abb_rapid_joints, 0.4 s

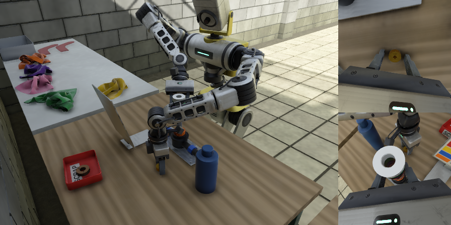R joints 128 -4 -118 108 -115 34 -92, 403 166 166, 48 52 -71, 73 -68 0, 46. L joints 91 33 -107 69 97 -75 11, 550 228 15, 0 0 -100, 41 91 0, 54. Torso joints 392. Base. Camera 929 794 644, -52 -69 -51, -79 62 -3
T_ROB_R: MoveAbsJ [127.6,-3.8,-117.8,107.5,-115.3,34.4,-91.8], vmax, fine, tool0;
T_ROB_R: g_MoveTo 46.4;
T_ROB_L: MoveAbsJ [91.3,33.3,-107.3,69.1,96.9,-75.1,10.7], vmax, fine, tool0;
T_ROB_L: g_MoveTo 53.9;
Set_torso [391.9];
Set_base [0.0,0.0,0.0];

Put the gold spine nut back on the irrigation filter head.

T_ROB_R: MoveAbsJ [119.0,-5.3,-120.2,107.5,-128.4,37.7,-84.3], vmax, fine, tool0;
T_ROB_R: g_MoveTo 36.4;
Set_base [-0.2,0.0,0.0];
